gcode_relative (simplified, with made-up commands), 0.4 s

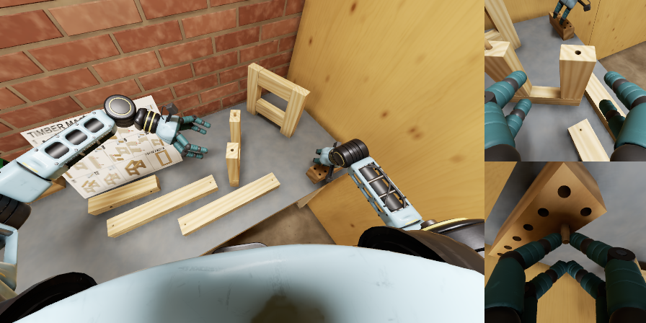R 439 -395 850, 43 -20 -88, 42 91 0, 5, tips 18 -10 131, 19 11 131, -19 7 130, -19 -5 131. L 468 71 1022, -11 -84 -53, -99 12 1, 83, tips 19 50 131, 19 -50 131, -19 -49 132, -19 50 131. Base. Camera 120 -9 1448, 51 -7 -86, -13 -99 0

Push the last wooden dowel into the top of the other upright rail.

T1 G91 G1 X-0.6 Y16.3 Z57.0 A3.0 B-0.4 C3.5 S0.0
T1 M100 (thumb) 0.0 -2.2 0.9
T1 M100 (index) 0.0 2.8 1.8
T1 M100 (middle) 0.0 4.4 1.2
T1 M100 (ring) 0.0 -2.8 1.9
T2 G91 G1 X0.0 Y0.0 Z0.0 A0.0 B0.0 C0.0 S83.8
